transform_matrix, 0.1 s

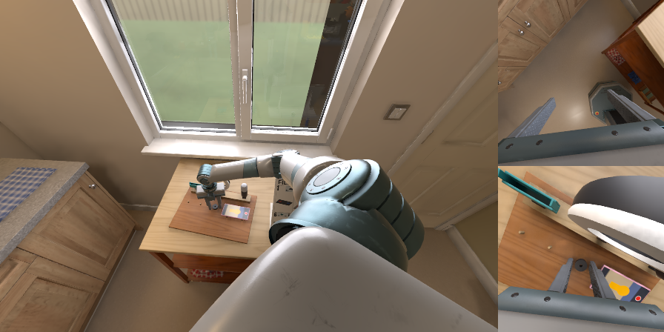R 559 -342 824, 0 0 -100, -67 -74 0, 40. L 464 332 1057, 0 0 -100, 0 -100 0, 128. Base. Head -51 47. Camera 106 -62 1672, 43 -53 -73, -78 -63 0
right matrix: 0.739 -0.674 -0.003 0.559 -0.674 -0.739 -0.004 -0.342 0.001 0.005 -1.000 0.824; gripper: 0.040
left matrix: 1.000 0.000 -0.002 0.464 0.000 -1.000 -0.001 0.332 -0.002 0.001 -1.000 1.057; gripper: 0.128
base: 0.000 0.000 0.000
head: -0.892 0.814

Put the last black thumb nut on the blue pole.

right matrix: 0.739 -0.674 -0.003 0.559 -0.674 -0.739 -0.004 -0.342 0.001 0.006 -1.000 0.824; gripper: 0.000
head: -0.890 0.814
